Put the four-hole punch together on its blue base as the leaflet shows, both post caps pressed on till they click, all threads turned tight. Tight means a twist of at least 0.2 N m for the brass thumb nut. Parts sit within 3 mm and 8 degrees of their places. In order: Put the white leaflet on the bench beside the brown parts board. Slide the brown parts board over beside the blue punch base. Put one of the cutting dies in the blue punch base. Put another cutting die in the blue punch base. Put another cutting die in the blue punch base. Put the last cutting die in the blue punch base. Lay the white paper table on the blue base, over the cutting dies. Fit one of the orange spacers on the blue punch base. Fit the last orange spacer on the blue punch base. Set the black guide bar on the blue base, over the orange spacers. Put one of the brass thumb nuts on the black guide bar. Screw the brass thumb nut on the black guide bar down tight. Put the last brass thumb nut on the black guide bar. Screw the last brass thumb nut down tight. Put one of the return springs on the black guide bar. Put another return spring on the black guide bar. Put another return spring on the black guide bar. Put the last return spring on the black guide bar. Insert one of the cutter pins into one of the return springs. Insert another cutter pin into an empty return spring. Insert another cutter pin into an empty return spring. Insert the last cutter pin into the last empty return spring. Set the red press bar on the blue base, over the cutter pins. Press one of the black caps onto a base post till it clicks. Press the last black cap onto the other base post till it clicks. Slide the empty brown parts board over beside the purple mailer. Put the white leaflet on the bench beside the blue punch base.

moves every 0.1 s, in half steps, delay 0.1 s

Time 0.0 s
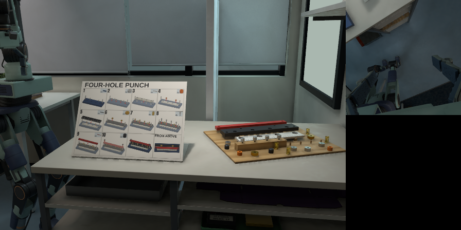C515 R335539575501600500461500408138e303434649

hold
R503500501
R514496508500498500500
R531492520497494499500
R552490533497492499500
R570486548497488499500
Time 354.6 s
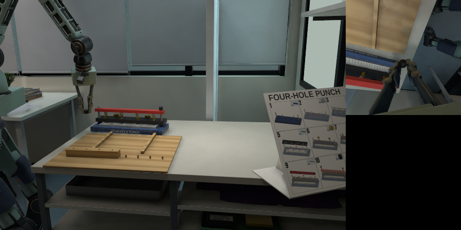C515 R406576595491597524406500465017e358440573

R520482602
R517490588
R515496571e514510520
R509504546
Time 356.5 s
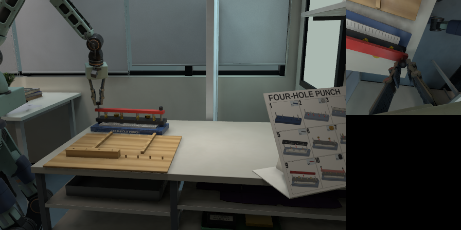C515 R411575624491596525406500465017e362443584

R500502500
hold
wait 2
R500506500
R500510500
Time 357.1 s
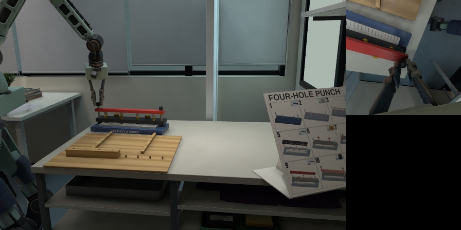C515 R411575624491596525406500465017e363443584

R500514500
R500514500
R500512500
R500512500
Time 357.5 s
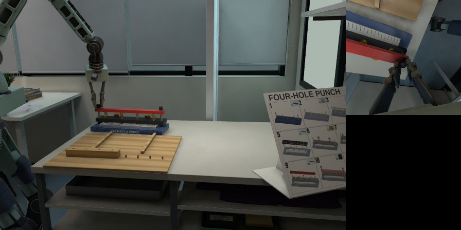C515 R411578624491596525406500465017e364444584

R498514501
hold
R498508501
R500500500
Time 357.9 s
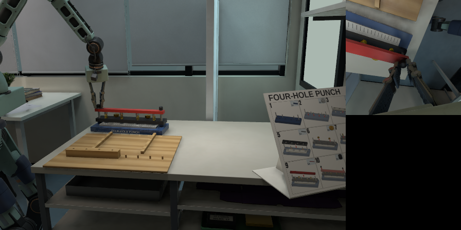C515 R411578624491596526406501465017e365444584

R500496500
R500492500
R500490500
hold
hold
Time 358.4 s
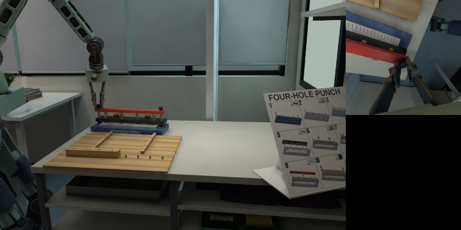C515 R411578624491596525406500465017e364444584

hold
hold
R500490500500500500514
hold
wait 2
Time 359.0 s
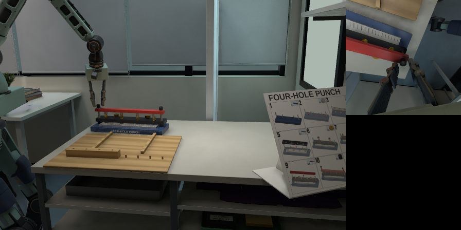C515 R411576624491596525406500465031e364444584

hold
hold
hold
R500486500
R497468499500498500500
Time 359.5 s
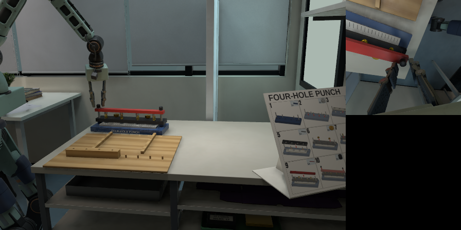C515 R411577624491596525406500465031e364444584

R493450492495486498500
R488444485492470497500
R480456476486450492500
R472480468483434489519
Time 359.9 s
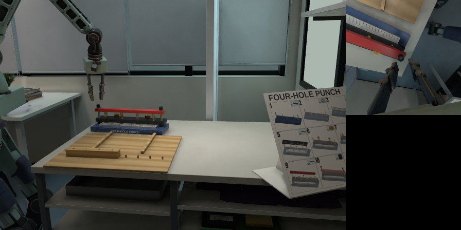C515 R409567622490597521411501454031e357440583

R467504464484424487500
R463520461485420484500
R462534459488422481500
R464544463490426480500
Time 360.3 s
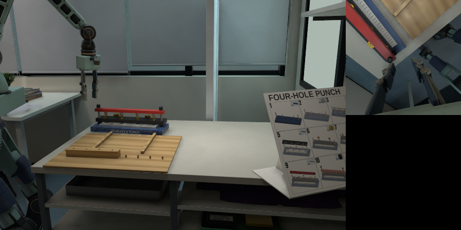C515 R402567614494600505448501415050e350436583

R470554467493436481500
R477556475497452486500
R485544484499472492500
R495528493500488496500
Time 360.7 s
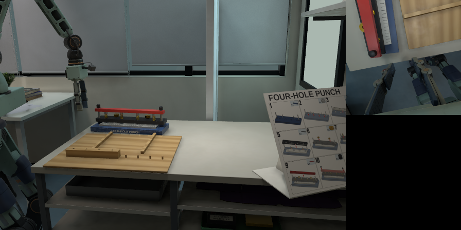C515 R396578607507600500493501400050e348436583

R497514499
hold
R500500500
hold
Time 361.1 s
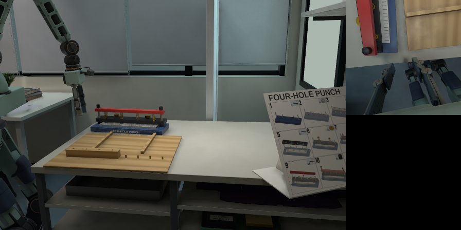C515 R395582606509600501499501400051e350437584

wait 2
B499499501
B498496503
B495492507
B493487511
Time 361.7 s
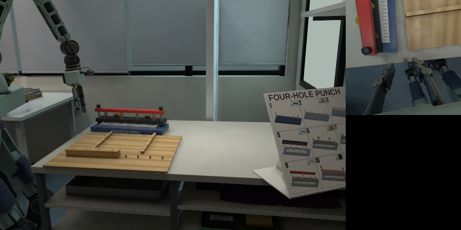C515 R395582606509600501499501400050e350437583

B491483515
B489479518
B486475521
B484472523
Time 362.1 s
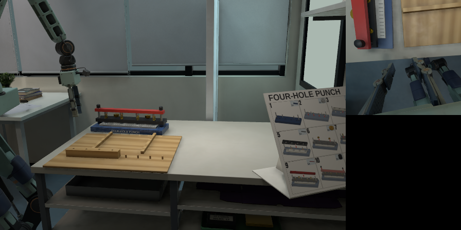C515 R390582602509600501503501400050e346437578

B483469526
B482467528
B482465530
B481463531
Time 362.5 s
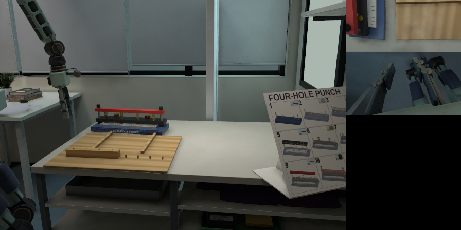C515 R381582595509600502511501401050e339437567

B480462532
B479462532
B479461533
B480462532
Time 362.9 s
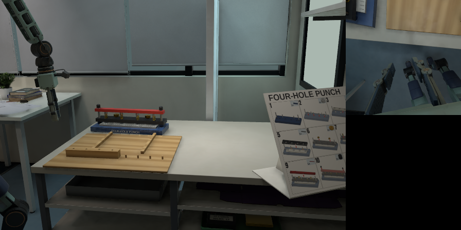C515 R372582584508600503520501402050e332437553

B480463531
B481465530
B482466529
B483469527
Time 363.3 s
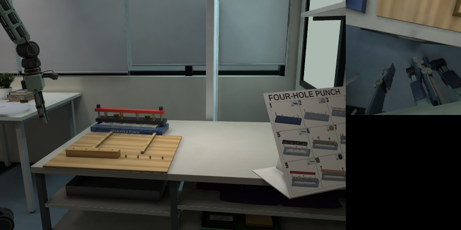C515 R363582574508600503529501404050e327437539

B485472523
B487475521
B488479518
B490483515
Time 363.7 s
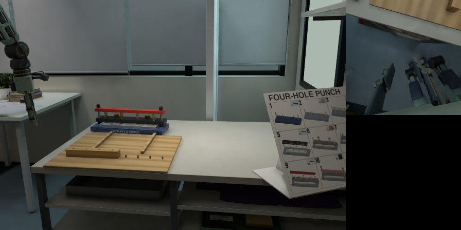C515 R357582565508600504536501407050e324437527

B493487511
B495491507
B498496504
R500500500498500501500
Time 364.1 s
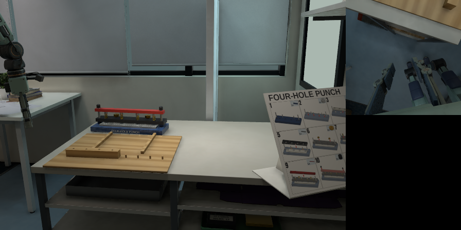C515 R354582560508600504540501408050e322437521

B500498502
B500496503
B501493505
B502492506
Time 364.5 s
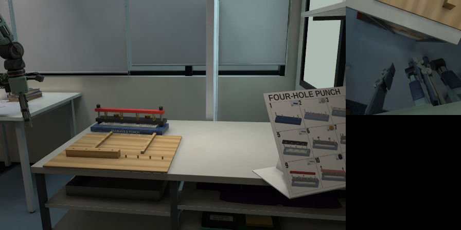C515 R354582560507600504540500408050e323437521

B502490508
B502488510
B502486512
R500500500 B503484513
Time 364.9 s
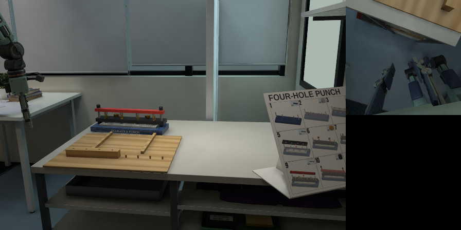C515 R355582558507600504542500409050e325437518

B503482514
B503480516
R500500500 B504478518
B505477519
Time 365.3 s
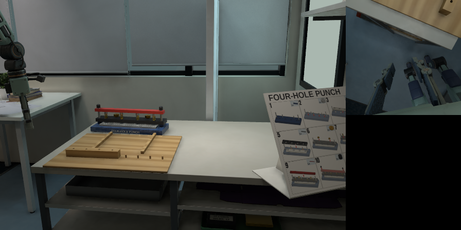C515 R357582555507600504546500411050e328437514

B505476519
B505474521
B505472523
B505471524
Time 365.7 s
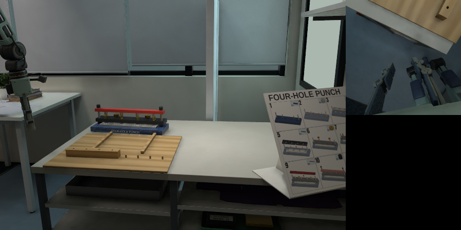C515 R360582550507600504551500414050e334437508

B506470525
B506468526
B506467527
B506466528
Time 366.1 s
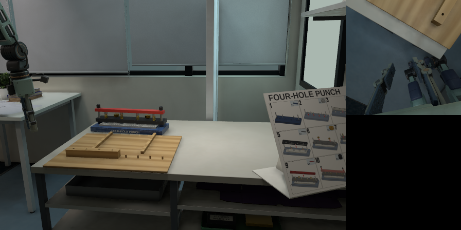C515 R363582546507600505557500418050e341437501

B507465529
B507464530
B507463530
B508462530
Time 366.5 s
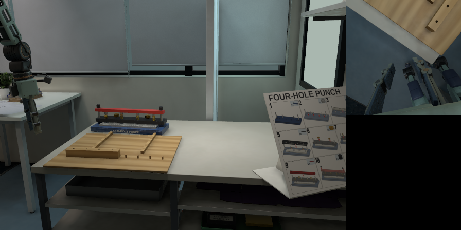C515 R369582540506600506565500424050e350437494

B508461531
B508462532
B508461533
B508460533
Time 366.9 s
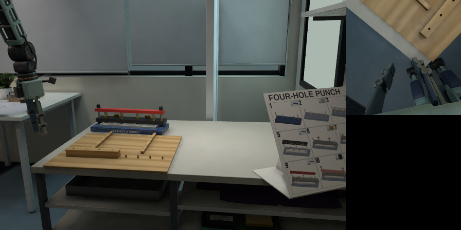C515 R375582535506600506572500430050e361437487

B508459533
B508459533
B508460533
B508460533
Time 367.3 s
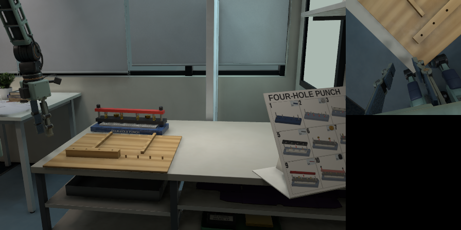C515 R382582530505600507578500437050e373437481

B508460533
B507460532
B507460532
B508461532
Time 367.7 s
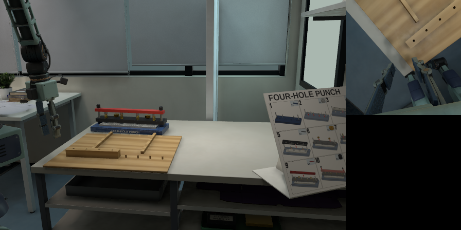C515 R389582526504600507583500445050e385437475

B508461532
B508461532
B507462531
B507463530
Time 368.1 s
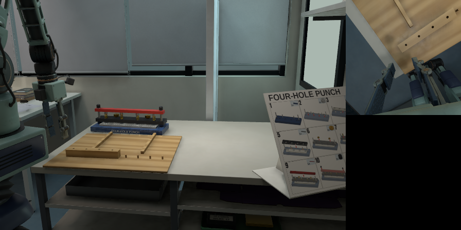C515 R398582522504600507589500454050e398437472

B507464530
B507465529
B507466528
B507467527
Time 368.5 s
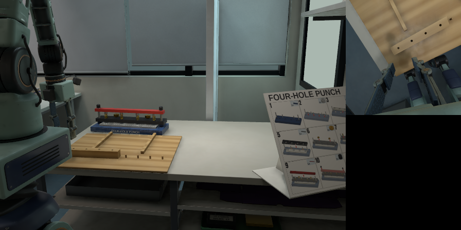C515 R405582519503600508593500463050e410437469

B506468526
B505470525
B505471524
B506472523
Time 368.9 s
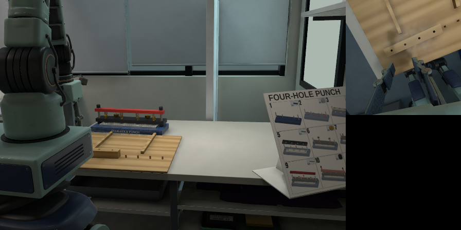C515 R412582517502600508595500470050e420437468

B505474521
B504476519
B504477519
B504479518
